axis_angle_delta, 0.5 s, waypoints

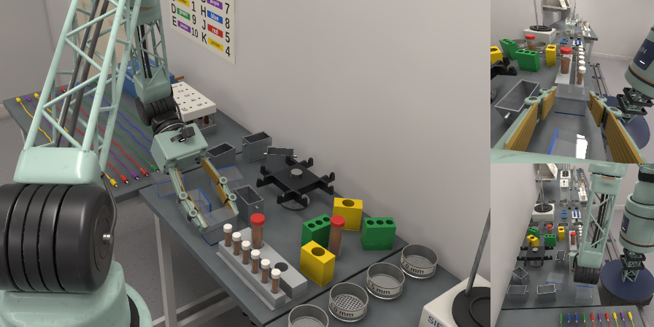R 477 319 58, 0 -86 -51, -100 1 -1, 75. Camera -90 -620 913, 48 69 -54, 82 -57 1

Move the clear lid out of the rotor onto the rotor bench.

position: 0.0 0.0 -0.3; rotation: 0.92 -0.05 0.38 0.4; gripper: 8.6
